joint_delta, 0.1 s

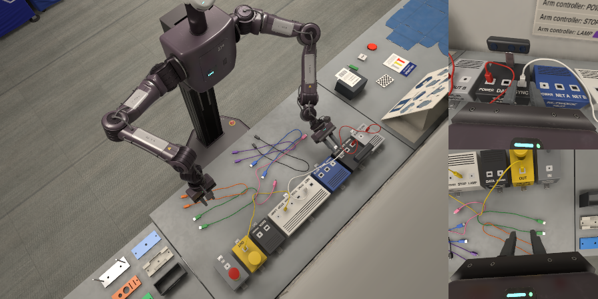R joints 125 71 -128 99 -70 4 -64, 516 -412 212, 25 0 -97, 0 -100 0, 30. L joints 77 39 -123 81 12 -41 -73, 701 213 80, 91 0 -42, 0 -100 0, 26. Torso joints 762. Base. Camera 946 -539 1438, -40 24 -88, 67 74 -10

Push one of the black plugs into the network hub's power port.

R500499500499500501500500 L537558551621341465553500 B500500500
